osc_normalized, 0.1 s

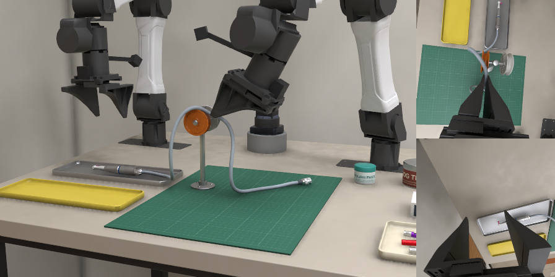R 266 -284 116, 0 2 -100, -1 100 2, 75. L 396 54 157, -1 -48 -88, -100 1 0, 6. Camera 1300 502 308, -87 -45 -20, -46 89 -1

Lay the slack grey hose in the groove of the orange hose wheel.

[0.000, 0.000, 0.000, 0.000, 0.000, 0.000, -1.00, 0.007, -0.007, 0.036, -0.005, -0.010, -0.075, 0.94]
